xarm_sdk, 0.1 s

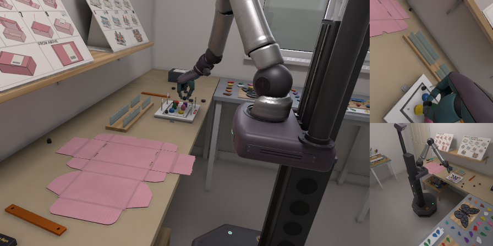R 394 -321 899, 3 -17 -99, 98 18 0, 3, tips 16 33 124, 16 58 126, 7 45 63, -10 43 56, -22 42 51. Base. Camera 174 812 1294, 16 -89 -42, -97 -21 7
arm.set_servo_cartesian([394.0, -321.3, 898.8, 179.9, 9.9, 100.1])
arm.set_gripper_position(29)
arm.move_thumb(15.8, 33.1, 124.2)
arm.move_index(15.8, 57.8, 125.6)
arm.move_middle(6.7, 44.9, 62.8)
arm.move_ring(-10.3, 43.4, 55.6)
arm.move_little(-21.9, 41.6, 50.5)
base.move(0.0, 0.0, 0.0)

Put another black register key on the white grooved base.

arm.set_servo_cartesian([393.7, -322.5, 888.2, 179.9, 9.9, 100.1])
arm.set_gripper_position(0)
arm.move_thumb(17.4, 43.9, 121.2)
arm.move_index(17.6, 48.3, 122.4)
arm.move_middle(6.7, 45.0, 62.8)
arm.move_ring(-10.4, 43.7, 55.3)
arm.move_little(-21.5, 41.6, 50.5)
base.move(0.0, -0.1, 0.0)
